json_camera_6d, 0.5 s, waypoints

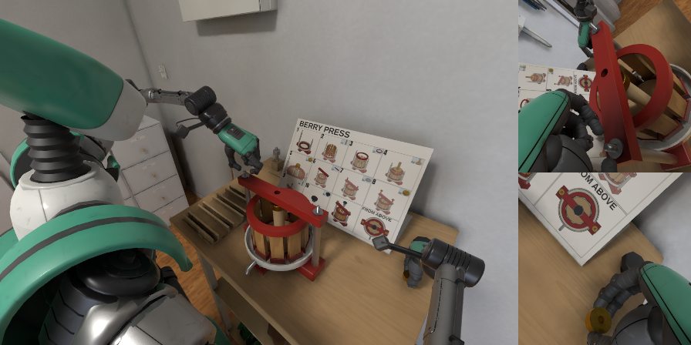R 368 250 570, 9 83 54, 49 -52 71, 21, tips 15 29 124, 24 66 125, 7 64 125, -10 41 57, -21 41 53. L -35 -1 660, 15 75 65, -86 -23 46, 16, tips 17 -25 107, 17 -68 108, 6 -44 74, -10 -40 66, -22 -39 59. Base. Camera 580, -10 -83 -54
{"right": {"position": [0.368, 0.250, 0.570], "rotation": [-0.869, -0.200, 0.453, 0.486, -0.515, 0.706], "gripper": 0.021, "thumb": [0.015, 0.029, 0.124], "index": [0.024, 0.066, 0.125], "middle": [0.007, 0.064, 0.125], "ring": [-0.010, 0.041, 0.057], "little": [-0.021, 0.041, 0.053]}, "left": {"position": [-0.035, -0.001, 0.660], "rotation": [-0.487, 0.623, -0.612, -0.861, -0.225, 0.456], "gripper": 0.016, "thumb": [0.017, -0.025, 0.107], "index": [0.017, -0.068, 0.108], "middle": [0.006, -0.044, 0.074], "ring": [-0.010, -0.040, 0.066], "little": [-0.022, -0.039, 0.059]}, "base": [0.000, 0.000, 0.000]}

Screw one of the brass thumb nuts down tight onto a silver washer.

{"right": {"position": [0.292, 0.174, 0.575], "rotation": [-0.968, -0.050, 0.246, 0.232, -0.550, 0.802], "gripper": 0.006, "thumb": [0.016, 0.041, 0.121], "index": [0.023, 0.059, 0.123], "middle": [0.006, 0.057, 0.123], "ring": [-0.011, 0.042, 0.056], "little": [-0.021, 0.042, 0.051]}, "left": {"position": [-0.031, -0.065, 0.724], "rotation": [-0.291, 0.608, -0.739, -0.950, -0.095, 0.296], "gripper": 0.016, "thumb": [0.017, -0.025, 0.107], "index": [0.017, -0.068, 0.108], "middle": [0.006, -0.044, 0.074], "ring": [-0.010, -0.040, 0.065], "little": [-0.021, -0.039, 0.059]}, "base": [0.000, 0.000, 0.000]}
